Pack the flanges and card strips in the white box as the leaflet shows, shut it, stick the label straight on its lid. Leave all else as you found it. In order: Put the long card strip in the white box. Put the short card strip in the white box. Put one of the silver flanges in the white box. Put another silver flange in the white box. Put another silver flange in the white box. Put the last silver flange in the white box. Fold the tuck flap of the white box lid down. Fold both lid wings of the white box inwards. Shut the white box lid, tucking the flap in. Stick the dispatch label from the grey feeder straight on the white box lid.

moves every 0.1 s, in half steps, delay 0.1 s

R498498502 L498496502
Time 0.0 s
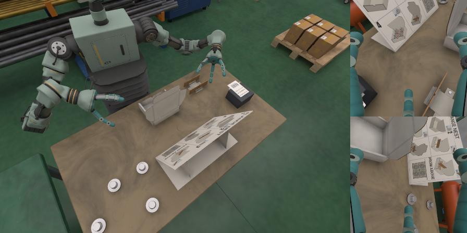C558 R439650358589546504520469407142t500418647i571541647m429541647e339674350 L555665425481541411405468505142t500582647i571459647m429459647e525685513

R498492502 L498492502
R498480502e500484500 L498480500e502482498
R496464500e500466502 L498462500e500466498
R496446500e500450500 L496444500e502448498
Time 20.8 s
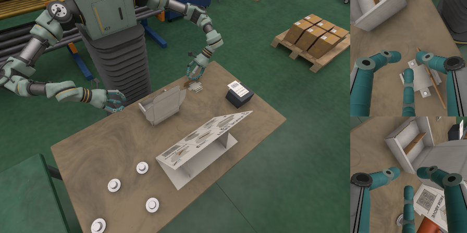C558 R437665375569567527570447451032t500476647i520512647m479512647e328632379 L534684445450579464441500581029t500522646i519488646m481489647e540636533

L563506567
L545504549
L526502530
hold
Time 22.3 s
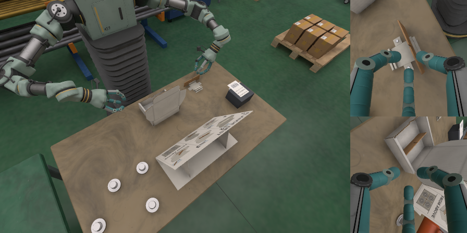C558 R437665375569567527570447452032t500476647i520512647m479512647e328632379 L543686455450579464441500581029t500522646i519488646m481489647e540634539

L490532494
L490540494
L492542496
L492540498
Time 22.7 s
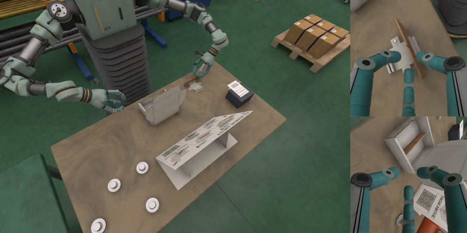C558 R437665375569567527570447451032t500476647i520512647m479512647e328632379 L542694454450578463440500580029t500522646i519488646m481489647e539638538

L496534502t500496500i497502500m504502500
L498522502
L498514502t500496500i497502500m504502500
L498506500t500496500i497502500m504502500
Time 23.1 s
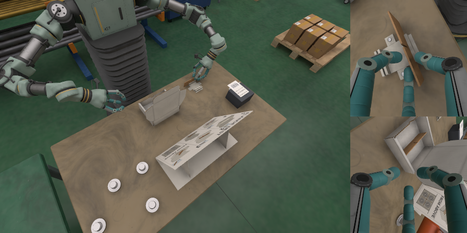C558 R437665375569567527570447452032t500476647i520512647m479512647e328632379 L541698454450578463440500580022t500519646i517490646m484491647e538640537

Lt500496500i497502500m504502500
Lt500496500i497502500m504502500
Lt500496500i496502500m505503500
Lt500496500i496502500m505503500
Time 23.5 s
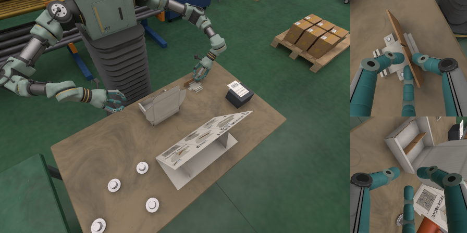C558 R437665375569567527570447451032t500476647i520512647m479512647e328632379 L541699454450578463440500580013t500514646i513492646m488493647e538641537

Lt500496500i496502500m505503500
Lt500496500i496503500m505503500
Lt500501500i496503500m501501499
Lt500501500i496503500
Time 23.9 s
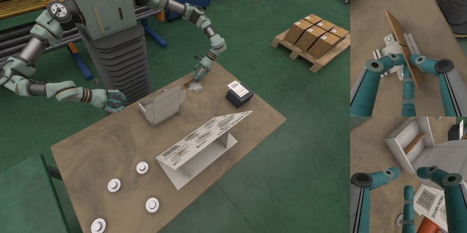C558 R437665375569567527570447452032t500476647i520512647m479512647e328632379 L541699454450579463440500580005t500512647i509494647m492495648e538640537

R500496502 Li495503500
R508494508504500500500 L498494502i495503500
R518488518510500498500 L498486502t500493497i493504495m508505496
R537482533520502496500 L496474498t500487493i487508489m515509490
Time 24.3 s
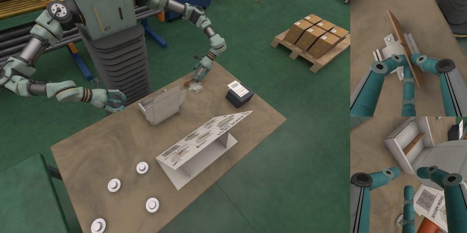C558 R438665376570566529570448450032t500476647i520512647m479512647e330633378 L541698454450579463440500580003t500513647i506496647m492496646e538640537

R553474547528504494500 L490462492498498502500t500482490i482511485m521512486
R563470557534504491500 L478450480494498510500t500484491
R567466559538504489500 L466440469488496518500m518511487
R565468557542504489500 L451430455484496526500
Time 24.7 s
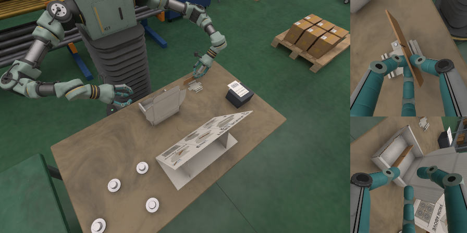C558 R449660385573556539566456440032t500476647i520512647m479512647e337636376 L538690450447575460439500580000t500510646i505497646m494497645e539638537

R561468553542504487500 L441426445480494530500
R555472547542504487500 L435424437481494534500
R549474539542504487500 L433424435481494536500
R543476535542504487500 L433424435481494538500
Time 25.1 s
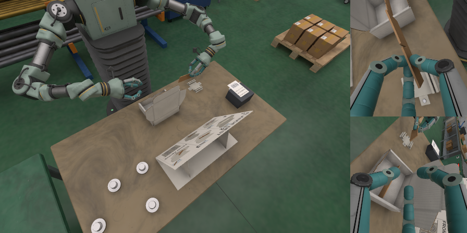C558 R460655394577539550562469428032t500476647i520512647m479512647e345642376 L527677439436558450437496577000t500510646i505497646m494497645e539640534

R538478531542504485500 L437424435481494538500
R532480527542504485500 L439426437481494540500
R530484526542504485500 L439430439481496538500
R524484522540504485500 L439436445481496538500
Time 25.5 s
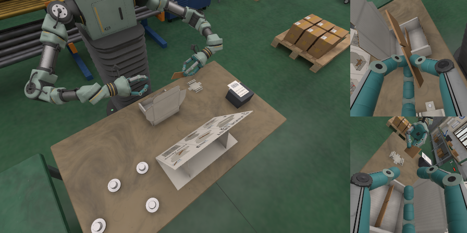C558 R467650400581516556558486420032t500476647i520512647m479512647e350651379 L515662426425532442436489576000t500510646i505497646m494497645e537644528

R522486520540502485500 L439444451481496538500e471556462
R518488516540502483500 L439454461479496538500e457576467
R518490516542500483500e531568546 L440466469479496538500e444592469
R514494514542500483500e535578555 L440480483477496536500e434598477
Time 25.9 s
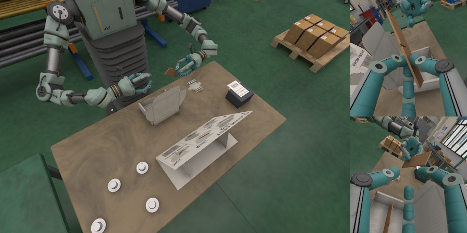C558 R471648402582494556557501418032t500476647i520512647m479512647e354661385 L504654419422507438438484576000t500510646i505497646m494497645e531656523

R512494514540500483500e539580561 L440490493477498536500e426598481
R508496510538500483500e537576565 L442500505477498532500e420594487
R504496508534498485500e537566563 L448506511478500530500e418586489
R502498506526498488500e533550551 L460508513482500522500e430566493
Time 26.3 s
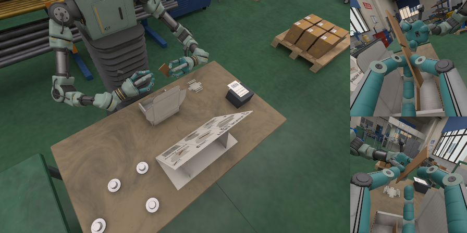C558 R473647404580473553558514420032t500476647i520512647m479512647e360674396 L495653419424482438440482578000t500510646i505497646m494497645e517673521

R500498504518498492500 L472506510488500516500e448546493
L484502506
hold
L498498502498500500500
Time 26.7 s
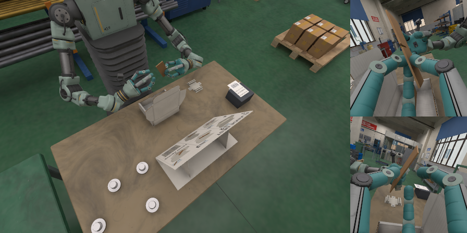C558 R473647404579468552559517421032t500476647i520512647m479512647e362678401 L492654420425476438441482579000t500510646i505497646m494497645e511679521

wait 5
R498496502
hold
hold
R502496504e514508510
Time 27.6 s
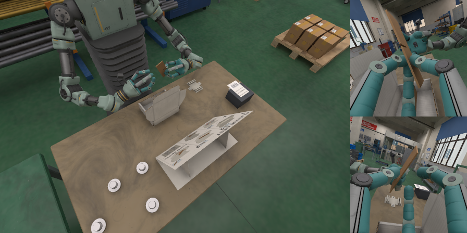C558 R473647404579468552559517421032t500476647i520512647m479512647e362678401 L492654420425476438441483579000t500510646i505497646m494497645e510679521

R508494508e522512516
R518492514502498498500e534516519
R526490520e536510513
R530488522e538506507
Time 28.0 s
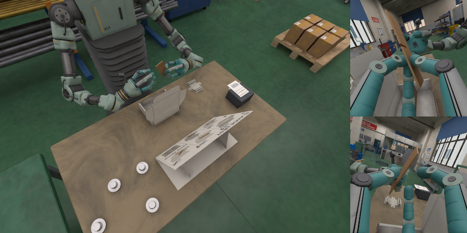C558 R475646405579468552559517421032t500476647i520512647m479512647e367680404 L492654420425476438441483579000t500510646i505497646m494497645e510679521

R532486523500498500500
R528486522
R524486520t500504500i496498500m504498500
R518488516t500505500i496497500m504497500 L496496500
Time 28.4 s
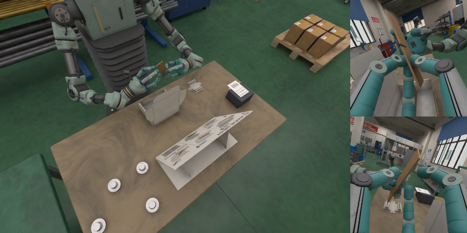C558 R481644409578467553560518422032t500476647i520512647m479512647e372681404 L492654420425476438441483579000t500510646i505497646m494497645e510679521

R512492512t500505500i496497500m504497500
Rt500505500i495497500m505497500
Rt500505500i495497500m505497500
Rt500505500i495497500m505497500
